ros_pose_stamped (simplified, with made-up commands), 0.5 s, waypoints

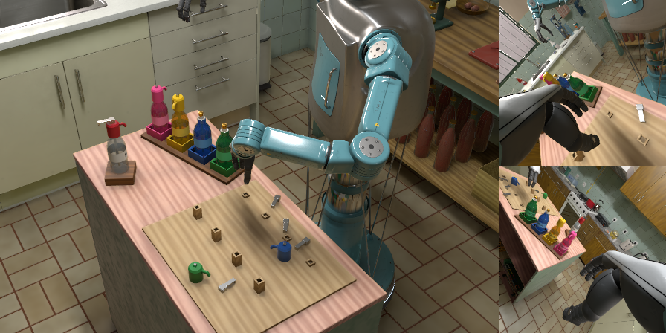R 462 -418 1164, 0 0 -100, 76 65 1, 67, tips 15 5 124, 21 88 125, 4 87 125. L 443 294 1034, 0 0 -100, -10 100 0, 48, tips 15 -15 124, 24 -78 126, 7 -78 125. Base. Camera 701 1539 2098, -17 -75 -63, -98 22 0
right_pose: {position: {x: 0.4622, y: -0.4178, z: 1.1638}, orientation: {x: 0.421, y: 0.907, z: 0.003, w: 0.001}}
right_gripper: {position: 0.0674}
right_thumb: {thumb_x: 0.0153, thumb_y: 0.0050, thumb_z: 0.1240}
right_index: {index_x: 0.0215, index_y: 0.0878, index_z: 0.1248}
right_middle: {middle_x: 0.0043, middle_y: 0.0871, middle_z: 0.1248}
left_pose: {position: {x: 0.4433, y: 0.2938, z: 1.0336}, orientation: {x: -0.048, y: 0.999, z: 0.001, w: 0.002}}
left_gripper: {position: 0.0482}
left_thumb: {thumb_x: 0.0154, thumb_y: -0.0151, thumb_z: 0.1243}
left_index: {index_x: 0.0242, index_y: -0.0781, index_z: 0.1257}
left_middle: {middle_x: 0.0068, middle_y: -0.0785, middle_z: 0.1254}
base: {forward: 0.0000, left: 0.0000, turn_left: 0.000}

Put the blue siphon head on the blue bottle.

right_pose: {position: {x: 0.4623, y: -0.4179, z: 1.1637}, orientation: {x: 0.421, y: 0.907, z: 0.002, w: 0.002}}
right_gripper: {position: 0.0673}
right_thumb: {thumb_x: 0.0152, thumb_y: 0.0054, thumb_z: 0.1240}
right_index: {index_x: 0.0214, index_y: 0.0885, index_z: 0.1252}
right_middle: {middle_x: 0.0044, middle_y: 0.0873, middle_z: 0.1248}
left_pose: {position: {x: 0.3776, y: 0.4759, z: 0.9686}, orientation: {x: 0.068, y: 0.998, z: 0.000, w: 0.002}}
left_gripper: {position: 0.0488}
left_thumb: {thumb_x: 0.0155, thumb_y: -0.0149, thumb_z: 0.1243}
left_index: {index_x: 0.0242, index_y: -0.0784, index_z: 0.1258}
left_middle: {middle_x: 0.0068, middle_y: -0.0786, middle_z: 0.1253}
